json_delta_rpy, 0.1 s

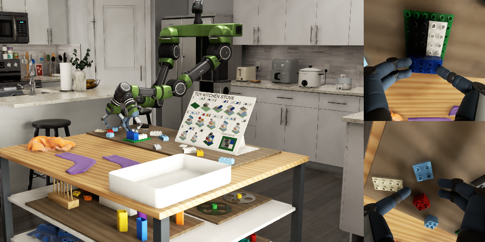R 646 -128 907, 0 -1 -100, -64 77 0, 49, tips 0 -34 131, 12 32 131, -12 33 132. L 725 136 929, 0 1 -100, 1 100 1, 44, tips 0 30 129, 12 -31 131, -12 -31 130. Base. Camera 2243 1942 1410, -72 -68 -18, -69 73 0

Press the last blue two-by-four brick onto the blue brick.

{"left": {"position": {"x": -0.3, "y": 0.0, "z": -2.2}, "rotation": {"roll": 0.2, "pitch": 0.0, "yaw": 0.0}, "grip": 0.23}}
